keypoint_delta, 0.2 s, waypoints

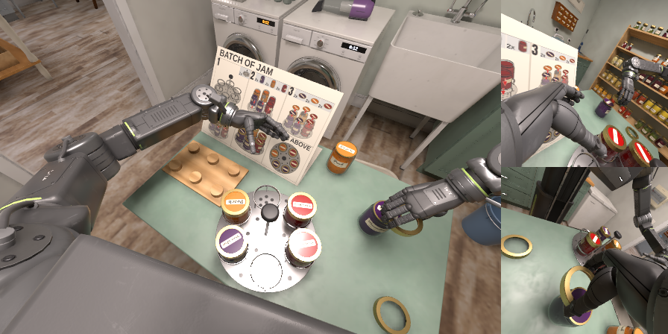R 341 455 171, 0 100 0, -98 0 -18, 67, tips 13 -3 105, 17 76 105, 3 78 105, -11 73 102, -23 74 92. L 48 410 361, 48 35 -80, -86 1 -51, 81, tips 12 10 103, 18 -89 104, 3 -89 105, -11 -90 102, -23 -85 87. Base. Camera 601, 0 82 57, 100 0 0

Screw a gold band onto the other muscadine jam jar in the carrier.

R498495544478500516521500481t500517502i499485500m500497500r500497500l500500500 L500500500499500500499499500t500500500i500500501r500500500l500498499 B500500500
